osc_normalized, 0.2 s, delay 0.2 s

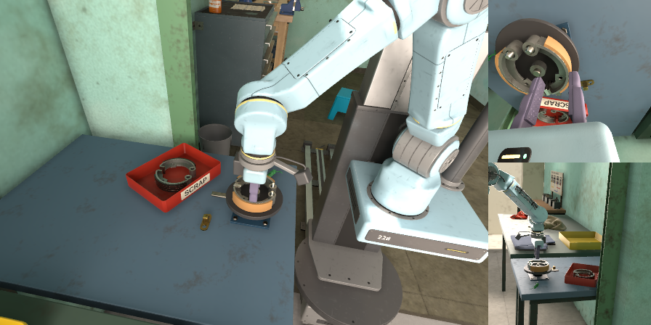R 292 -397 876, -1 1 -100, 100 0 -1, 35. Camera 703 -364 1273, -79 -11 -61, -18 98 6

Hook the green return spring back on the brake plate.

[-0.281, -0.007, 0.001, 0.261, -0.043, -0.188, -0.34]
